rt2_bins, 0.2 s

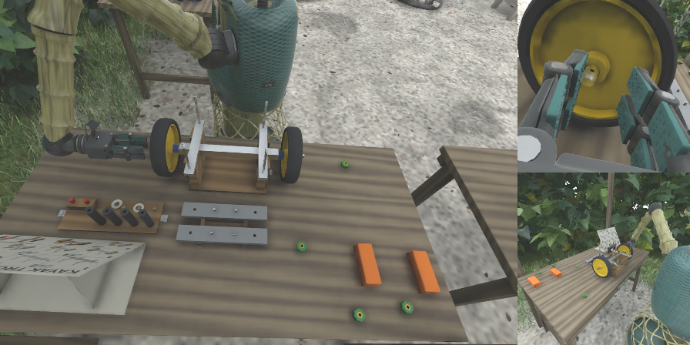R 459 -559 128, 24 96 -12, 97 -23 11, 41. Base. Camera 1074 -409 768, -52 25 -82, 33 94 8

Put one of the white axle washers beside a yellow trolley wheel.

0 145 122 127 87 114 158 161 128 128 128
